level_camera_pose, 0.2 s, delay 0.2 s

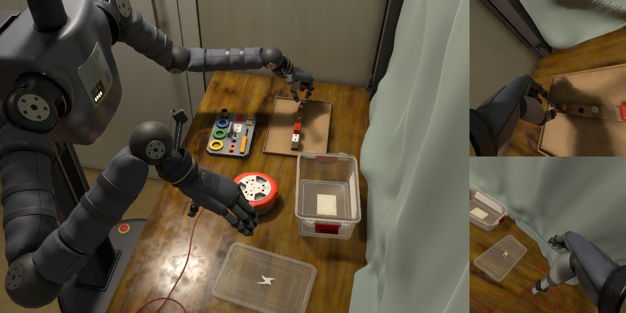R -52 740 561, 0 100 0, 98 0 -19, 96, tips 15 -12 123, 21 106 124, 4 106 125, -13 107 122, -28 104 102. L 201 1071 1328, 6 100 2, -93 6 -35, 11, tips 15 -28 125, 15 -65 125, 7 -43 74, -10 -40 66, -21 -39 60. Base. Camera 1123, -3 72 70, 100 4 0
R487685390500600500598500481096t500500500i500500500m500500500r500500500l500500500 L550768582506600502407506465011t500500500i500500500m500500500r500500500l500500500 B500500500

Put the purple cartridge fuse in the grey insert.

L550773582l500501500
